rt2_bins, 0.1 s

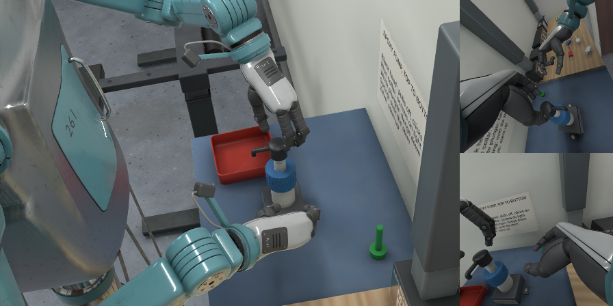R 409 -108 172, 22 79 -57, 97 -26 0, 20, tips 15 22 125, 16 71 125, 6 44 74. L 409 13 222, -1 0 -100, -55 84 0, 42, tips 15 -18 124, 21 -76 125, 4 -76 125. Camera 337 -719 955, -1 70 -72, 98 -12 -13

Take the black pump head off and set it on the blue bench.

0 128 128 128 128 128 128 201 128 128 128 128 128 128 128 128 128 128 129 121 128 128 128 142 128 128 128 128 128 128 128 128 128
